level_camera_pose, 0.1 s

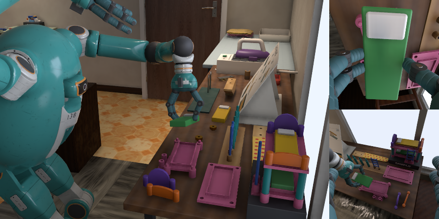R -94 115 898, 85 50 13, 11 7 -99, 126, tips 0 -75 146, 12 74 147, -12 74 147. L 68 467 1097, 4 96 -29, 92 -15 -37, 50, tips 0 33 145, 12 -34 146, -12 -34 146. Base. Camera 599, 0 37 93, 100 1 0
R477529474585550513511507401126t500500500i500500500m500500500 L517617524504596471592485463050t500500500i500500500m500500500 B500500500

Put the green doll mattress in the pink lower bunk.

R477529474585550513511508401126 L516621517502599484595493469035t500475493i500521495m500521495
